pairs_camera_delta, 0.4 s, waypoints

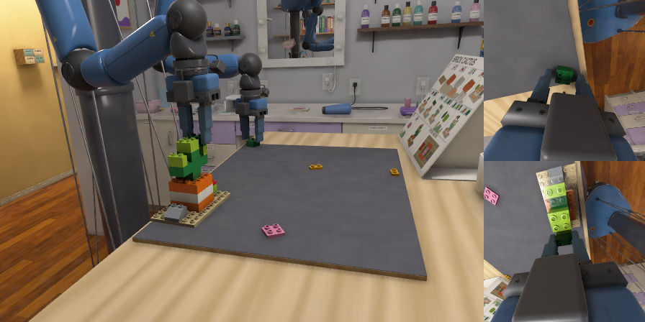R -91 -50 761, 5 96 29, -92 -7 38, 30. L 34 -78 1205, 4 95 30, -72 -18 67, 49. Base. Camera 321, -5 -95 -29

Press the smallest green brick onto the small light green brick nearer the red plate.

R: position x=+0 y=+2 z=+0 rotation rx=+0.0 ry=-0.1 rz=+0.2 grip=-30 | L: position x=+1 y=+10 z=+3 | base forward=+0 left=+0 turn_left=+0.0
